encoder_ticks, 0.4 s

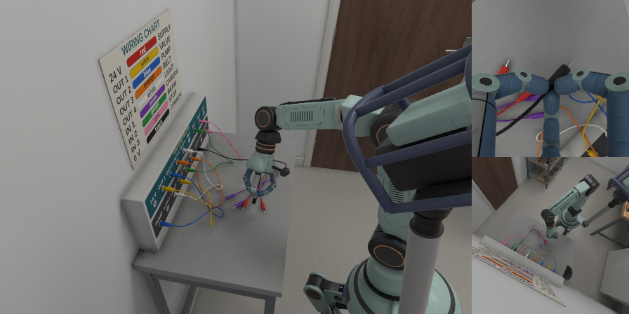R joints 11 -4 105 29 74 -58, 388 41 104, -2 43 -90, 79 56 25, 7, tips 0 -11 131, 11 7 130, -8 6 131. Torso joints 89. Base. Camera 131 664 829, 35 -68 -64, -89 -45 -2
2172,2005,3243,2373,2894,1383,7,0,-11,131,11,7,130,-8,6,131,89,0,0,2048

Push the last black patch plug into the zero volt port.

2350,2045,3145,2464,2925,1471,0,0,-4,128,8,5,127,0,0,126,89,0,0,2048
